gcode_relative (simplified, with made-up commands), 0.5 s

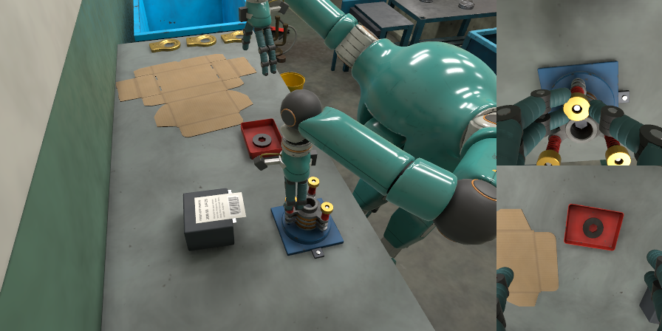R 400 -258 272, 0 0 -100, 0 100 0, 126, tips 0 -75 146, 12 74 147, -12 74 147. L 488 104 119, 1 1 -100, -33 -94 -1, 15, tips 0 16 144, 12 -16 146, -12 -16 146. Base. Camera 778 530 715, -29 -66 -70, -91 42 -1

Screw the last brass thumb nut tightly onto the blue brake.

T2 G91 G1 X-2.2 Y-0.1 Z-0.2 A0.3 B0.2 C-46.8 S0.3
